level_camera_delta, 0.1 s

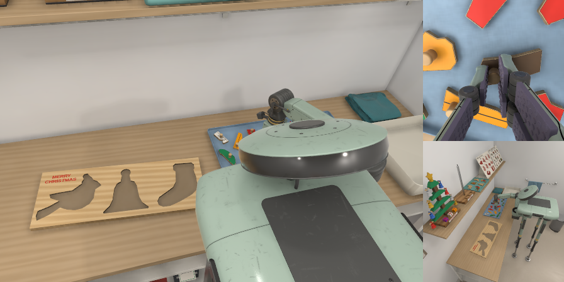R 289 946 899, 0 100 0, 75 0 66, 11. Base. Camera 976, 4 72 70, 100 -6 0

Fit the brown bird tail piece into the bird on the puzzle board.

R500499500500500500497 B500500500
